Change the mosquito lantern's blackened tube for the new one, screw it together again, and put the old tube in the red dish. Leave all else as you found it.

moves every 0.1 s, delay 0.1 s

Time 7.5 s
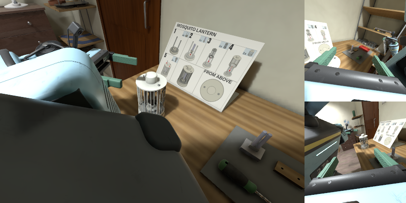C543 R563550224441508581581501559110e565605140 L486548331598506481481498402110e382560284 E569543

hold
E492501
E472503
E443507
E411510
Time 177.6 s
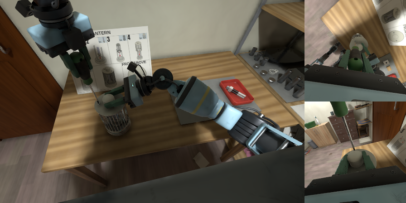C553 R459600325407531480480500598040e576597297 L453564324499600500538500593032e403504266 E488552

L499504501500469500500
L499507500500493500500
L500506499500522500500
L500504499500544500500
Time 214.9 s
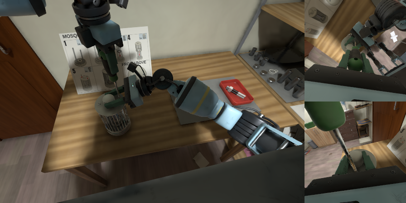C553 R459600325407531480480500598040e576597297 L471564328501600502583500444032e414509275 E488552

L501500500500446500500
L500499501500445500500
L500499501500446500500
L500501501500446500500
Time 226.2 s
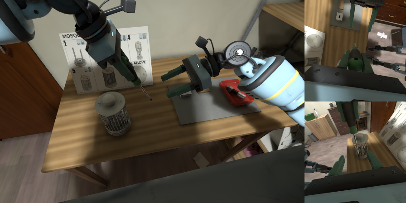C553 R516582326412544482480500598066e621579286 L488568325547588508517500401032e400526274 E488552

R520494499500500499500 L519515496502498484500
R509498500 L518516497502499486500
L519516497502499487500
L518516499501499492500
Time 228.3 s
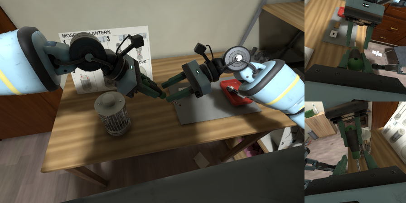C553 R509588323413545481479500598050e616583288 L504582324569571514520499402032e400541276 E488552

R490505498
R494503499
R497502499
hold
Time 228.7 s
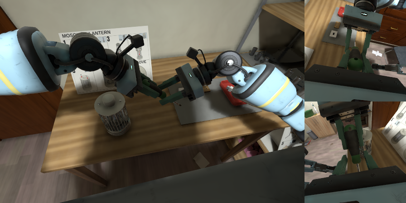C553 R506590322413545481479500598050e614584288 L504582324569571514520499402032e400541276 E488552

R500500500
R500500500500500500493
hold
R500500500500500500493
R500500500500500500493
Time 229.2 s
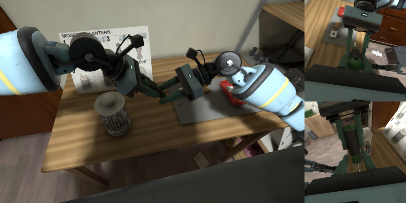C553 R506590322413545481479500598043e614584288 L504582324569571514520499402032e400541276 E488552

hold
R500500500500500500493
hold
R500500500500500500493
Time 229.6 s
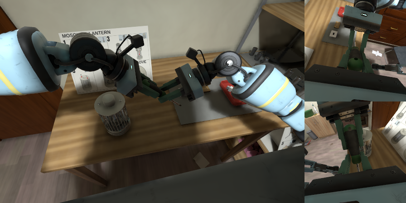C553 R506590322413545481479500598030e614584288 L504582324569571513520499402032e400541276 E488552

hold
R500500499500499500493 L500500501501499500500
hold
hold
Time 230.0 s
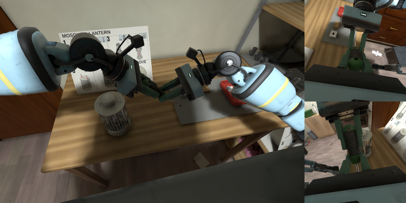C553 R506590322413545481478500598026e614584289 L504582324569571514520499402032e400541276 E488552

hold
hold
L500500501500500500524
hold
L500500500
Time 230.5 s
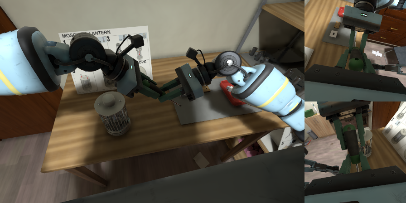C553 R506590322413545480478500598026e614584289 L504582324569571514520499402054e400541276 E488552

hold
hold
hold
R504503501 L496496499
R508507502 L490490498
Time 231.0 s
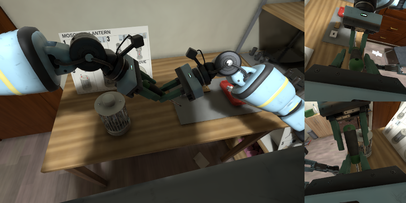C553 R507590322413545480478500598026e615584288 L503582324569571514520499402056e400540276 E488552

R515513504500501499500 L482482497
R521518507501500496500 L476477496
R528522510502500492500 L474478494500498500500
R533523513502500488500 L473482493500496500500e478488481
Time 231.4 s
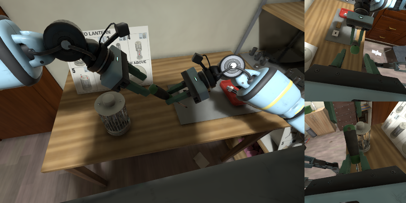C553 R516598325416551482478500598026e619583285 L494573322569571515522500402056e392537270 E488552

R536524515503500485500 L473489491500494500500e477489479
R537525517503500483500 L473495490500492500500
R538526517503500482500 L473499489499491500500
R539523518504500482500 L473497490500490500500
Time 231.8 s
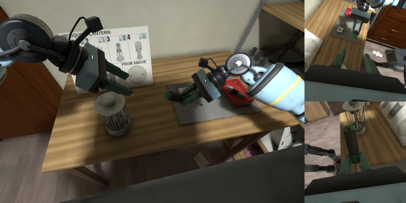C553 R532609333431571485478500598026e622578285 L481570317567570523533499406056e382534260 E488552

R539524517503500482500 L473499489500490500500
R538523517503501483500 L474498489500491500500
R538524517504500483500 L475498490500491500500
R536525516504500484500 L476499491500492500500
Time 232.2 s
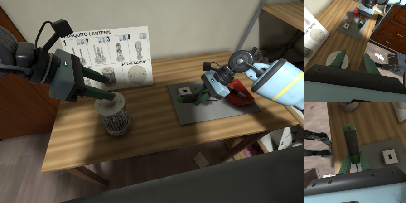C553 R549620341452587489479500598026e623575286 L470569313563570533547500412056e373533248 E488552

R528530512502500487500 L482499493499494500500e489497481
R519535508502500491500 L489499495499496500500
R510536505 L495500498500498500500
R503533501
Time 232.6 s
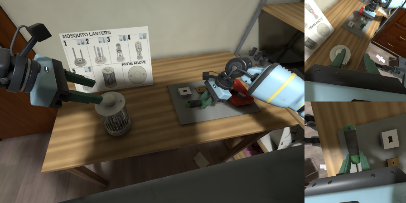C553 R559635345464593492479500598026e622577287 L464569310561570537553499415056e370533242 E488552

R500523500
R500514500500500499500
R500507500
R499504500
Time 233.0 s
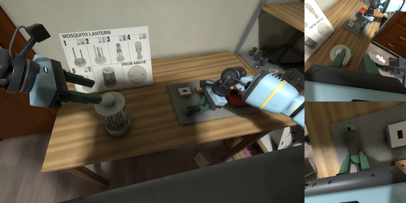C553 R559642345465593492479500598026e620580286 L464569310561570537553499415056e370533242 E488552

hold
hold
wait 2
R500500500500501500520
hold
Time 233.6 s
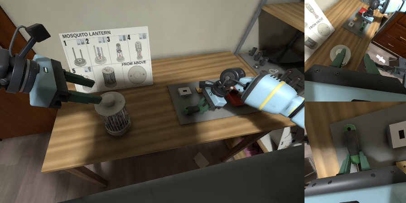C553 R558643346465593492479500598026e620580286 L464569310561570537553499415056e370533242 E488552

hold
hold
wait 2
R500496500
R500491500
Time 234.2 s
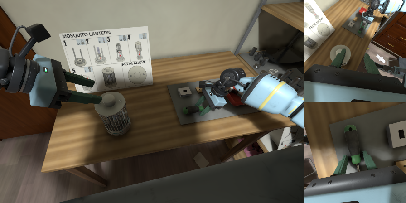C553 R558643345465593492479500598046e620580286 L464569310561570537553499415056e370533242 E488552

R500483500
R500475500500499500507
R501467500
R502462500500500500511
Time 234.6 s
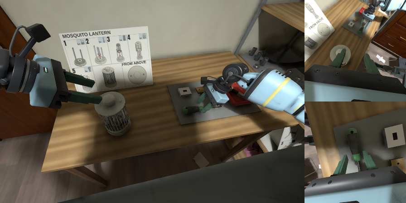C553 R558634345465593492479500598053e622576287 L464569310561570537553499415056e370533242 E488552

R502457500
R502455500499500500506
R502456501
R502460501500500501503
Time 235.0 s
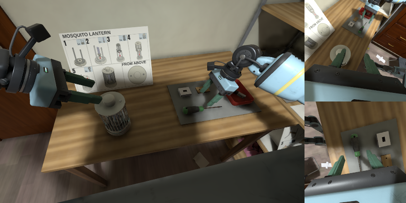C553 R559615346465593492479500598067e624570288 L464569310561570537553499415056e370533242 E488552

R502471500
R501483500
R500492500
R499497500
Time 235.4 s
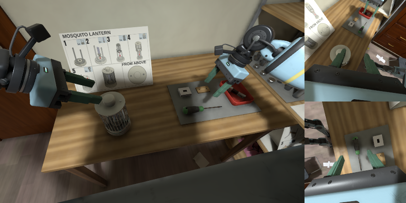C553 R560604346464593493479500598070e625567289 L464569310561570537553499415056e370533242 E488552

hold
R500500500
hold
hold
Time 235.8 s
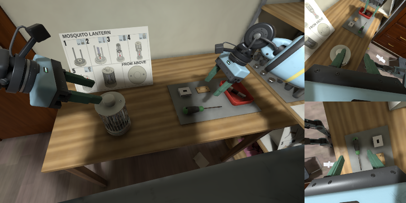C553 R560603346464593492479500598070e625567289 L464569310561570537553499415056e370533242 E488552

hold
hold
hold
hold
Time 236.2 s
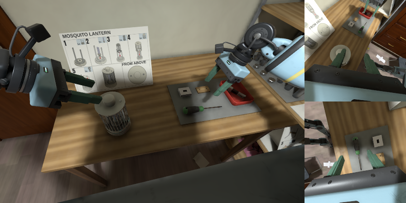C553 R560603346464593492479500598070e625567289 L464569310561570537553499415056e370533242 E488552

hold
